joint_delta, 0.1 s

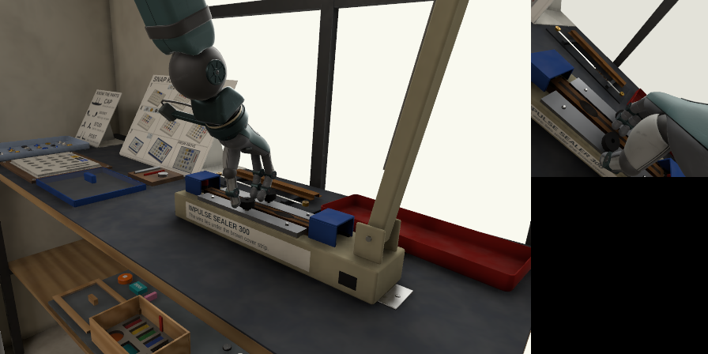R joints 90 35 119 -11 0, 78 -527 92, 0 0 -100, 1 -100 0, 37, tips 15 21 125, 23 73 125, 6 73 125. Torso joints 700. Base. Camera -354 -82 310, 63 -72 -28, -74 -67 3

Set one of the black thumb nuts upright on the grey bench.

R500514498487500500t500500500i500500500m500500500 B500500500
